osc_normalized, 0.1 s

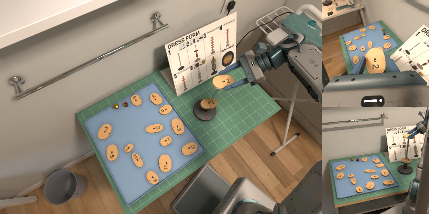R 488 -291 315, 47 61 -64, 79 -61 0, 56. Camera 432 135 893, 26 -29 -92, -74 -68 1

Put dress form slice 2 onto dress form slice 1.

[0.006, -0.003, -0.026, 0.000, 0.000, 0.000, 0.17]
